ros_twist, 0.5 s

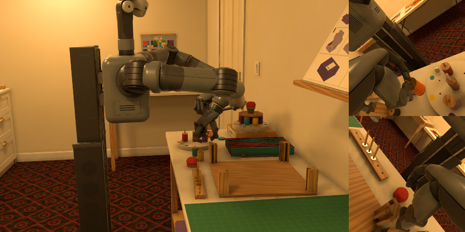R 368 8 108, -1 -1 -100, -94 -34 1, 29, tips 17 15 108, 27 77 109, 6 44 74, -13 40 66. L 397 229 175, -10 -4 -99, 95 28 -11, 0, tips 17 -35 108, 24 -51 109, 6 -45 63, -14 -43 56. Base. Camera 72 -1464 560, 11 97 -22, 99 -12 -2

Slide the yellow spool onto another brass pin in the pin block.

right_twist: {linear: {x: -0.025, y: 0.125, z: -0.106}, angular: {x: 0.00, y: 0.00, z: 0.00}}
right_gripper: {position: 0.029}
right_thumb: {thumb_x: 0.000, thumb_y: 0.000, thumb_z: 0.000}
right_index: {index_x: 0.000, index_y: 0.000, index_z: 0.000}
right_middle: {middle_x: 0.000, middle_y: 0.000, middle_z: 0.000}
right_ring: {ring_x: 0.000, ring_y: 0.000, ring_z: 0.000}
left_twist: {linear: {x: 0.033, y: 0.160, z: -0.121}, angular: {x: -0.01, y: 0.00, z: -0.20}}
left_gripper: {position: 0.000}
left_thumb: {thumb_x: 0.000, thumb_y: 0.000, thumb_z: 0.000}
left_index: {index_x: 0.000, index_y: 0.000, index_z: 0.000}
left_middle: {middle_x: 0.000, middle_y: 0.000, middle_z: 0.000}
left_ring: {ring_x: 0.000, ring_y: 0.000, ring_z: 0.000}
cmd_vel: {linear: {x: 0.000, y: 0.000}, angular: {z: 0.000}}
